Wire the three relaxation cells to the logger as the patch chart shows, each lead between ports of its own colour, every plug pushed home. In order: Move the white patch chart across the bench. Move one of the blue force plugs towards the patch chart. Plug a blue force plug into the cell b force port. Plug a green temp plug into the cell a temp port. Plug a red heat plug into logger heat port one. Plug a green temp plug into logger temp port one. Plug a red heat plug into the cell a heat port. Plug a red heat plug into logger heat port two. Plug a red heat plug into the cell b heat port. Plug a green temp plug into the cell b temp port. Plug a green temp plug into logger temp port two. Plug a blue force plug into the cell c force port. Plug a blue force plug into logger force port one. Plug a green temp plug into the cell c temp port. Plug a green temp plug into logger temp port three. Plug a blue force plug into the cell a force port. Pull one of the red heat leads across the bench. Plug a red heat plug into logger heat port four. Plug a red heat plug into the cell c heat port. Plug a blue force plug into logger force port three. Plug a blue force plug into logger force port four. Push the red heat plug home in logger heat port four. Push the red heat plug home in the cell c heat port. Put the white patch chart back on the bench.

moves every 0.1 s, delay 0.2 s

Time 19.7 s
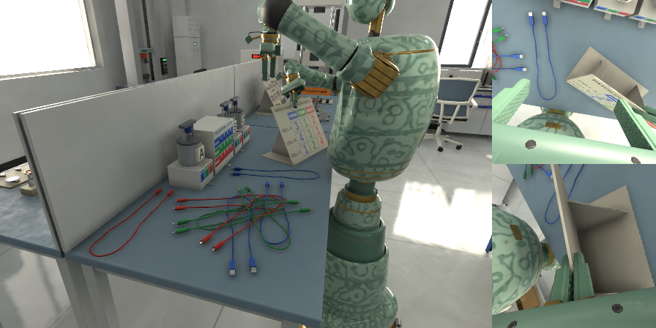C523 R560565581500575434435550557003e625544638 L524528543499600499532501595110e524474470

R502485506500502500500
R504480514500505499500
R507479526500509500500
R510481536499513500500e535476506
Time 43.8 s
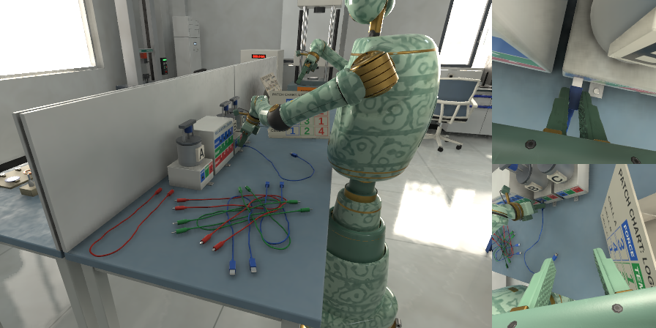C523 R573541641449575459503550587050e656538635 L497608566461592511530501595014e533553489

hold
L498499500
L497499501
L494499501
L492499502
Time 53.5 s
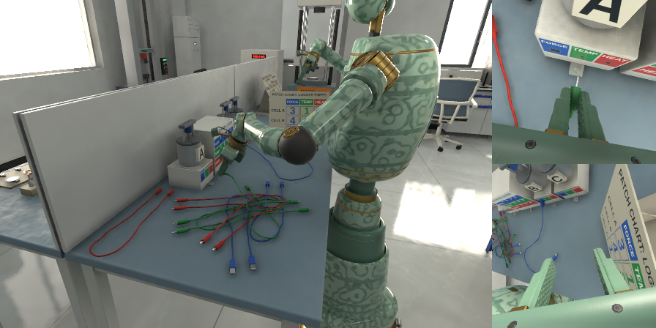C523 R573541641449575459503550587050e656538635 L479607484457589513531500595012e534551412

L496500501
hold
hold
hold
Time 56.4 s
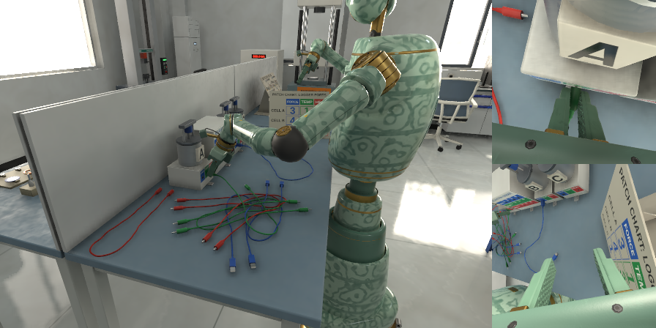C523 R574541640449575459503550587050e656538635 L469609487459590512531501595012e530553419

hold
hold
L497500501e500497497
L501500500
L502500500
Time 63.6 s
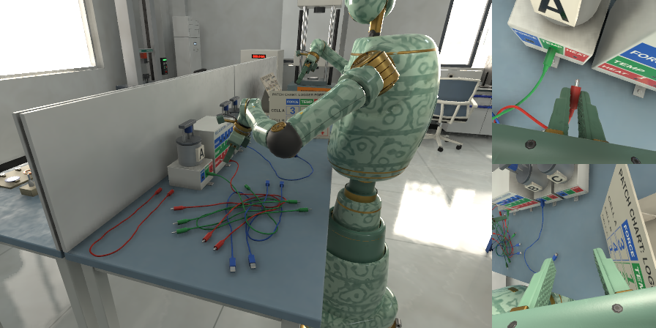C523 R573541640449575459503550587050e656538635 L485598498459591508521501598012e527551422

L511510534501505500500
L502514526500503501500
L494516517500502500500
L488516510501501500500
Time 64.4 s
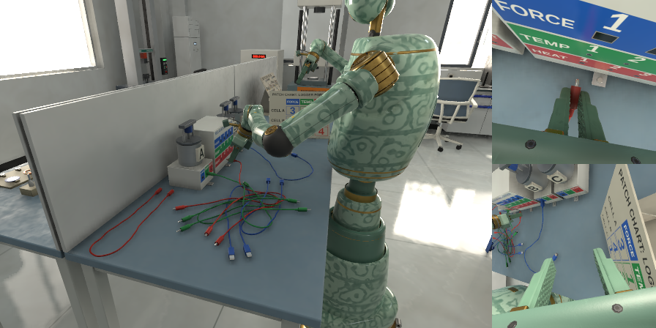C523 R573541640449575459503550587050e656538635 L487608520459590513530500595012e526558442

L499499500
hold
hold
L500500500
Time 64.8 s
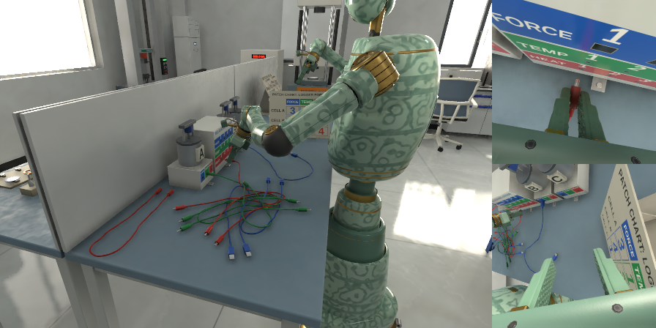C523 R573541641449575459503550587050e656538635 L486608520459590513530500595012e526558442

hold
L499500501
L498499501499500501500
L496499502
L495499502
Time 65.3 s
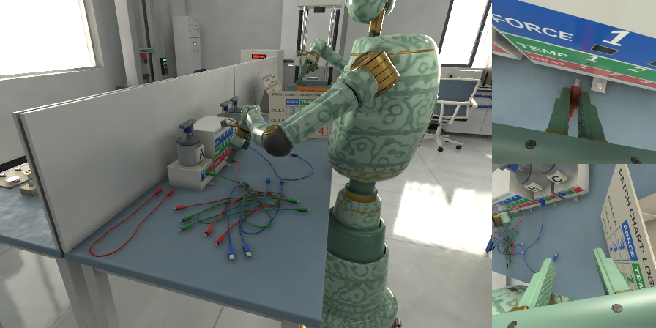C523 R573541641449575459503550587050e656538635 L486608520459590513530500595012e526558443

L495499502500501500500
L496499501
L497499501
L497499501
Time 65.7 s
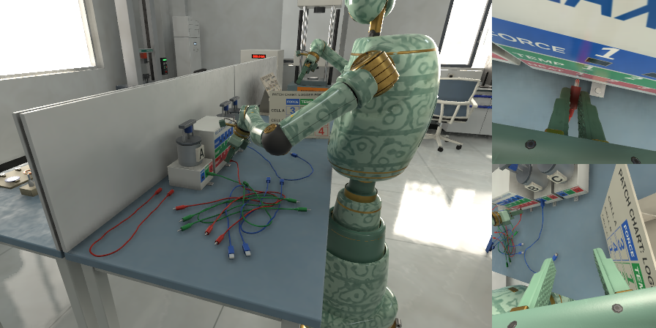C523 R573541641449575459503550587050e656538635 L484608521459590512531501595012e525558444

L497500501
hold
hold
L498500501
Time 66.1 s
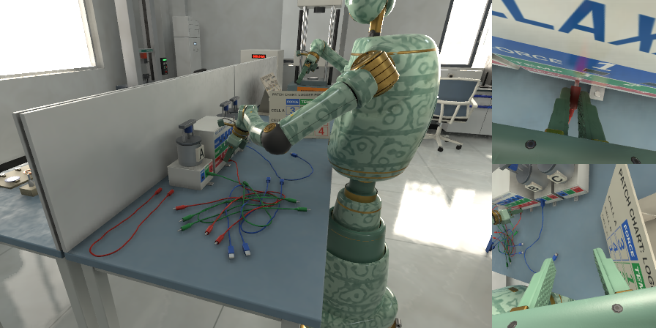C523 R573541641449575459503550587050e656538635 L482608521459590512531501595012e525557445

L497500501
L495500502
L493500502
L492500503
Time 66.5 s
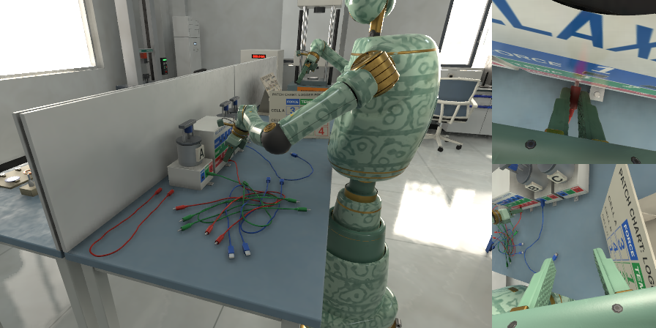C523 R573541640449575459503550587050e656538635 L482608521459590512531501595012e525557445

L491500503
L490500503
L493500502
hold
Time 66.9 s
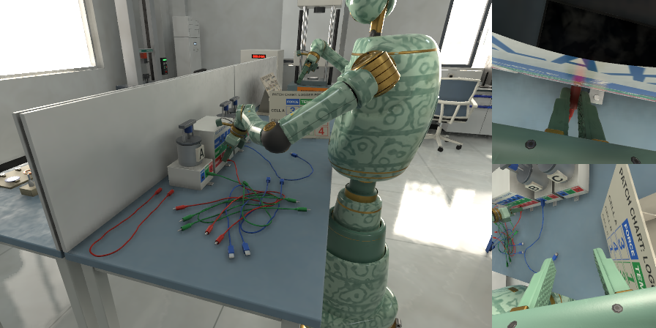C523 R573541640449575459503550587050e656538635 L481608522460591512531501595012e525557446

hold
L497500501e499498499
L501500500e499499496
L502500499
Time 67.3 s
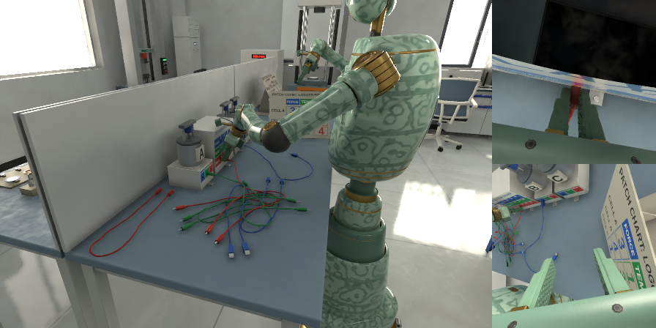C523 R574541640449575459503550587050e656538635 L480608522460591512531501595012e525557447

L502500500500500501500
hold
hold
hold
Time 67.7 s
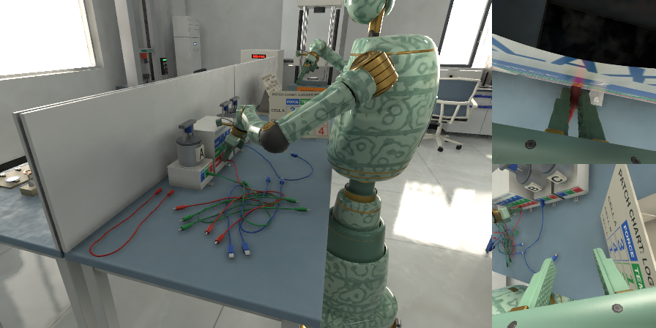C523 R573541641449575458503550587050e656538635 L480608522458590512531501595012e524557446

hold
hold
hold
hold
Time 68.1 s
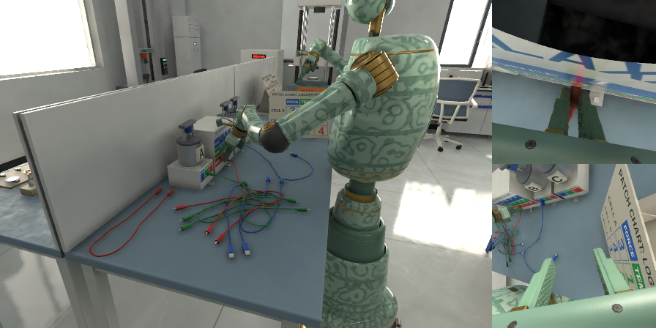C523 R573541641449575459503550587050e656538635 L480608522458590512531502595012e524557446

hold
hold
hold
hold
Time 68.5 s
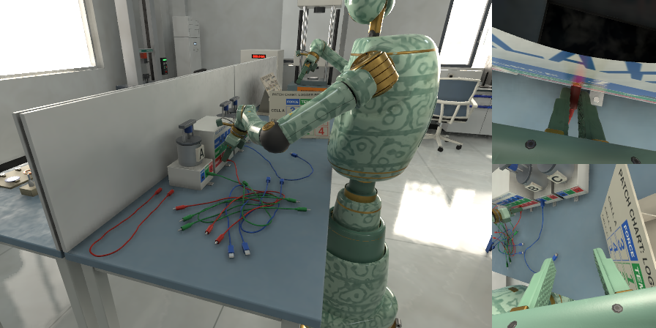C523 R573541641449575459503550587050e656538635 L480608522458590512531502595012e524557446

hold
L502500499500500499518
hold
hold
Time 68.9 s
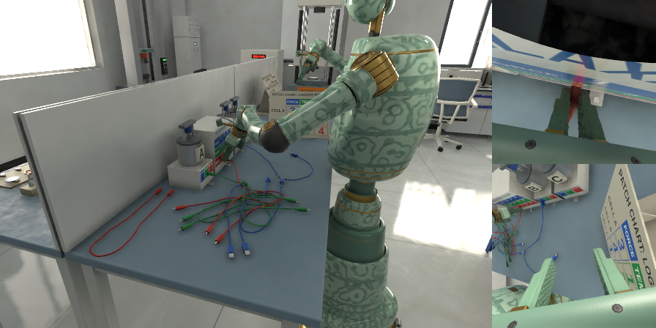C523 R573541641449575458503550587050e656538635 L480608522458590512531502595012e524557446

hold
hold
L501497500
L503494499
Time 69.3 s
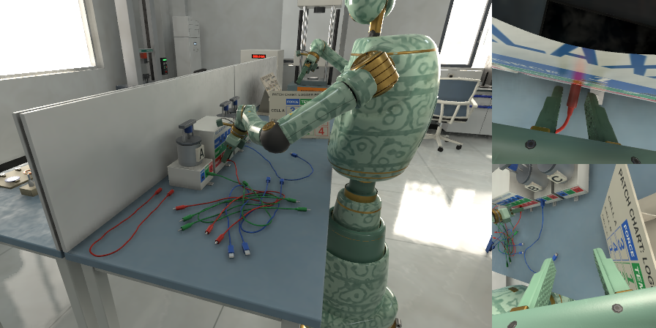C523 R573541641449575459503550587050e656538635 L481608522459590512531501595030e524557446

L507489497
L510483496500501500500
L512482491500504500500
L514484485500509500500
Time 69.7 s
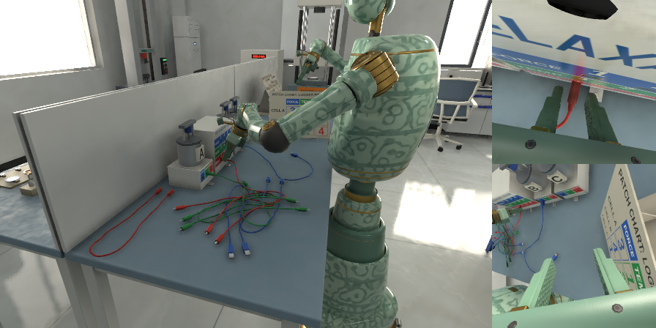C523 R573541641449575458503550587050e656538635 L482606521459590512531501595030e524556445

L516489477500514500500
L516495470500519500500
L515499467500523500500
L515501464500525499500
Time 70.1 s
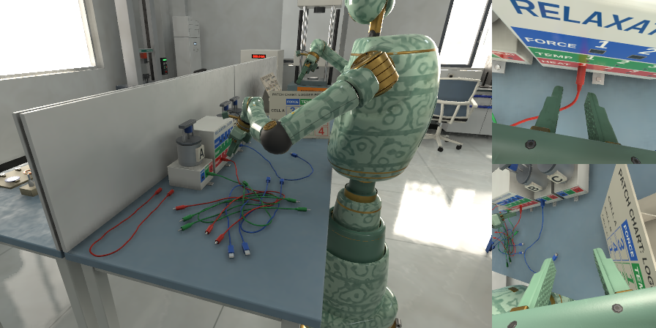C523 R573541641449575458503550587050e656538635 L488599515460590517542501591030e524554434

L515502464500525499500
L516502463500525499500
L515503464500524500500
L514505467500522500500
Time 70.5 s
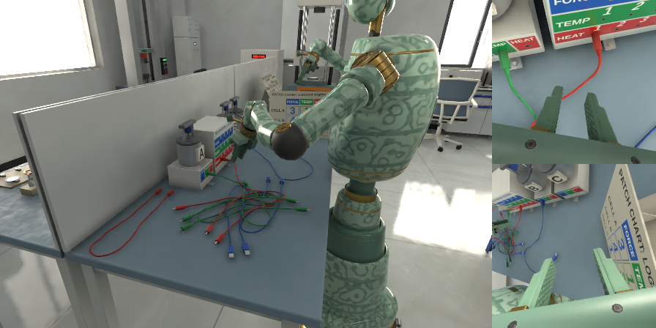C523 R573541641449575458503550587050e656538635 L495599500469590530571501570030e531549414

L512508474499518499500
L508510482499513499500
L504511490500507499500
L502509495500503500500
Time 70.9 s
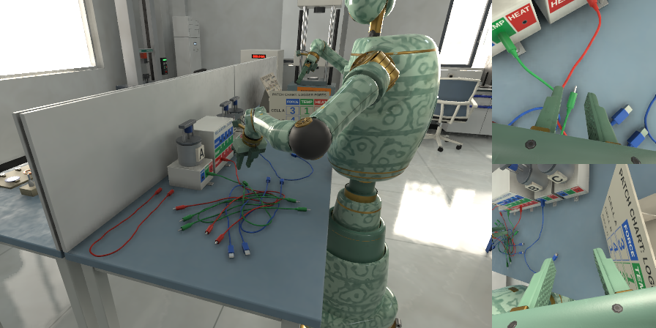C523 R573541640449575458503550587050e656538635 L501601487481591538590501544030e539542399

L501505498
L500501500500500500500
L500500500
hold
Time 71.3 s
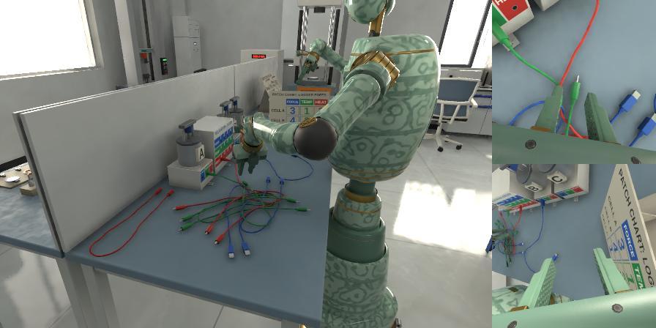C523 R573541640449575459503550587050e656538635 L502605484484591539593500537030e541542397

L500500499500500500488
L500502501499500499500
L500505502497500499500
L501511503494499498500
L502517505492499497500
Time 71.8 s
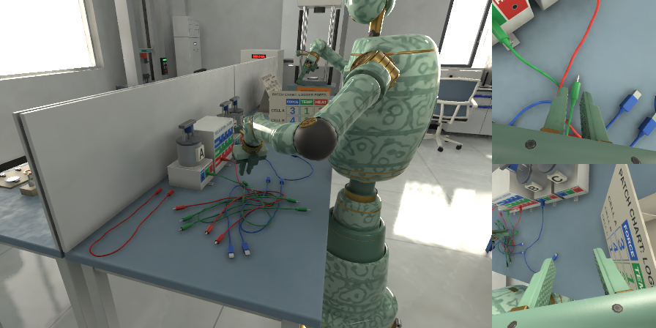C523 R573541640449575459503550587050e656538635 L502605484485591538593500537018e540542398

L501519504493500497500
L500518503495500498500
L501515501
L501512500
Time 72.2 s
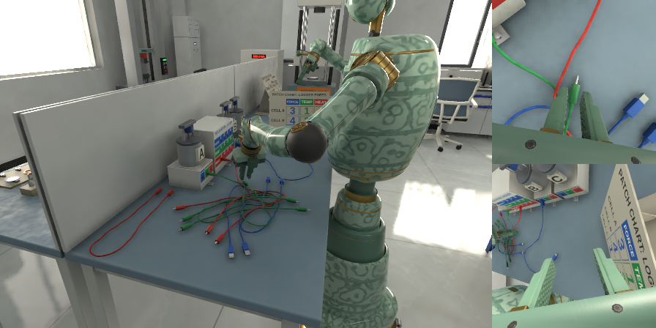C523 R573541641449575459503550587050e656538635 L502612486488595529593500538018e537546404

L501508500
L500504500
hold
hold
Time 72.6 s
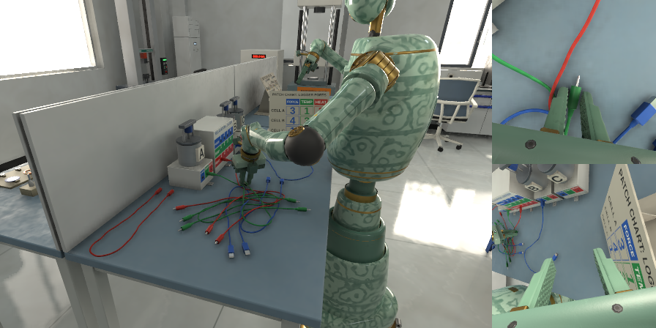C523 R573541640449575459503550587050e656538635 L503617486489596527592500538018e537549406

L500500500500500500482
hold
hold
hold
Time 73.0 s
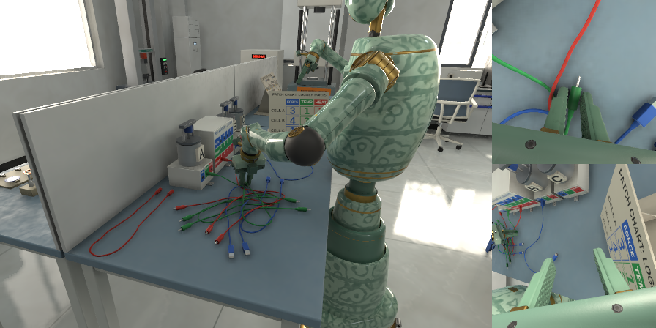C523 R573541641449575459503550587050e656538635 L502618486489596527592500538012e537549406

hold
hold
L500496499
L500492500
L500485501500499500500
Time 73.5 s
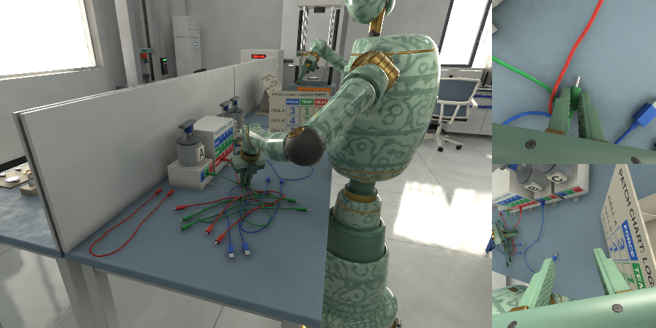C523 R573541641449575459503550587050e656538635 L502618486489596527592500538012e537549406

L501479502500498500500
L500475507501494500500
L498475513502490500500
L496478521502484501500
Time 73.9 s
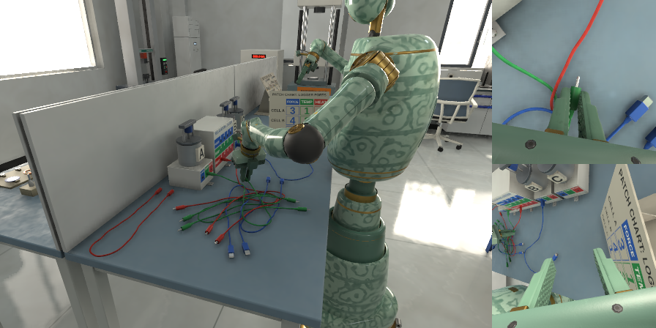C523 R573541641449575459503550587050e656538635 L502612486488595527592500540012e536547405

L495480527502480502500
L495482529503477502500
L495483530503476502500
L495483530503475503500
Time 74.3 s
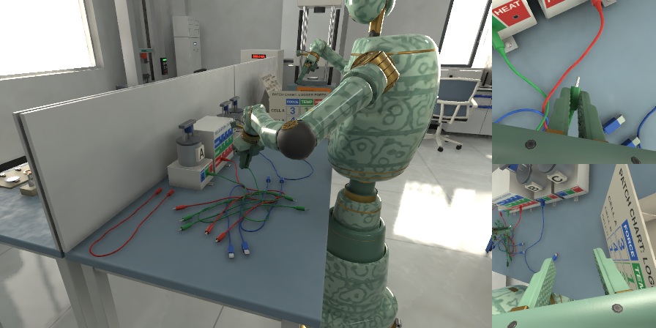C523 R573541640449575459503550587050e656538635 L501602495480594526581500559012e532547411

L494484530502475503500
L494487528502477503500
L493490526502480503500
L490498521501484502500
